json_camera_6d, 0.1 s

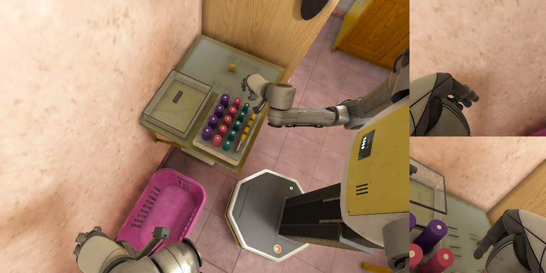R 180 -184 946, -3 17 98, -49 -86 13, 14, tips 15 29 134, 17 72 136, 7 46 79, -11 43 71. L -198 246 509, -3 37 93, 94 34 -11, 104, tips 9 10 133, 25 -112 135, 6 -113 135, -11 -113 131. Base. Camera 950, 3 -37 -93
{"right": {"position": [0.180, -0.184, 0.946], "rotation": [-0.869, 0.481, -0.115, -0.493, -0.859, 0.134], "gripper": 0.014, "thumb": [0.015, 0.029, 0.134], "index": [0.017, 0.072, 0.136], "middle": [0.007, 0.046, 0.079], "ring": [-0.011, 0.043, 0.071]}, "left": {"position": [-0.198, 0.246, 0.509], "rotation": [0.353, -0.865, 0.357, 0.935, 0.338, -0.105], "gripper": 0.104, "thumb": [0.009, 0.010, 0.133], "index": [0.025, -0.112, 0.135], "middle": [0.006, -0.113, 0.135], "ring": [-0.011, -0.113, 0.131]}, "base": [0.000, 0.000, 0.000]}

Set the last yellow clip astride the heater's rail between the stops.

{"right": {"position": [0.174, -0.221, 0.965], "rotation": [-0.939, 0.335, -0.078, -0.343, -0.925, 0.162], "gripper": 0.014, "thumb": [0.015, 0.030, 0.135], "index": [0.016, 0.072, 0.136], "middle": [0.007, 0.047, 0.080], "ring": [-0.011, 0.044, 0.071]}, "left": {"position": [-0.198, 0.246, 0.509], "rotation": [0.353, -0.865, 0.358, 0.935, 0.339, -0.105], "gripper": 0.104, "thumb": [0.009, 0.010, 0.133], "index": [0.025, -0.112, 0.135], "middle": [0.006, -0.113, 0.135], "ring": [-0.011, -0.113, 0.131]}, "base": [0.000, 0.000, 0.000]}
